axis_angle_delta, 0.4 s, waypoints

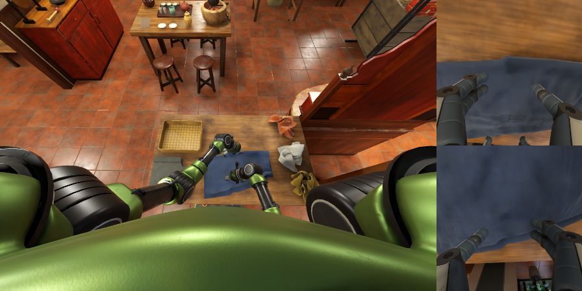R 275 -107 865, 0 0 -100, 3 -100 0, 70, tips 0 -44 146, 12 43 147, -12 43 147. L 446 -96 870, -1 1 -100, 3 -100 -1, 70, tips 0 44 146, 12 -43 147, -12 -43 147. Base. Head 0 66. Camera 92 -1 1813, 41 0 -91, 0 -100 0

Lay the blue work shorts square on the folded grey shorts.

right position: -0.6 0.3 -4.6; rotation: -0.99 0.15 0.00 0.5; gripper: 7.0; index: 0.0 0.1 0.0; middle: 0.0 0.1 0.0
left position: 0.3 -0.3 -5.2; rotation: 0.73 0.06 0.68 0.6; gripper: 6.9; thumb: 0.0 0.0 0.0; index: 0.0 0.0 0.0; middle: 0.0 -0.1 0.0
base: 0.0 0.0 0.0
head: 0.1 0.0
